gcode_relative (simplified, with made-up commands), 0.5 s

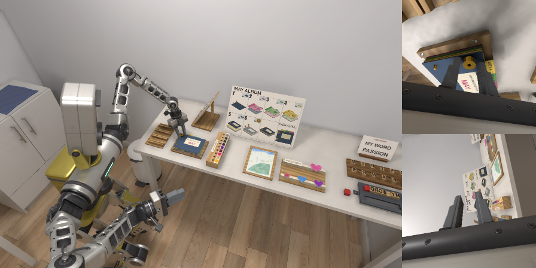R 432 -40 231, 76 65 -7, 3 -14 -99, 23. L 298 462 54, 22 -19 -96, 65 76 0, 31. Base. Camera 616 -530 1079, -14 70 -70, 98 18 -2

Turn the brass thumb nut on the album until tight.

T2 G91 G1 X0.4 Y-0.3 Z-1.2 A10.1 B11.2 C1.0 S30.6
